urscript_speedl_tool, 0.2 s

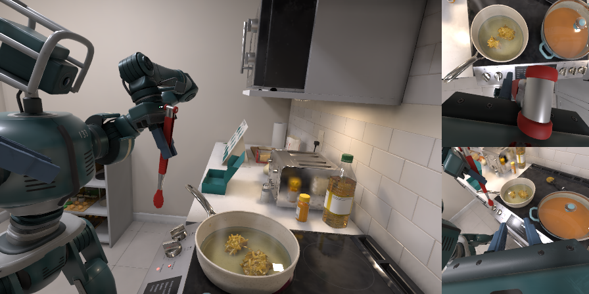R -210 101 259, 55 61 57, 73 -1 -68, 36. L -115 152 527, 40 90 -15, -33 -1 -94, 13. Base. Camera 470, 1 24 97, 100 -6 0

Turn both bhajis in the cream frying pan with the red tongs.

speedl(in_tool([0.000, 0.000, 0.000, 0.00, 0.00, 0.00]), a=5) # right
rq_move(172) # right
speedl(in_tool([0.000, 0.000, 0.000, 0.00, 0.00, 0.00]), a=5) # left
rq_move(235) # left
set_base([0.000, 0.000, 0.00])
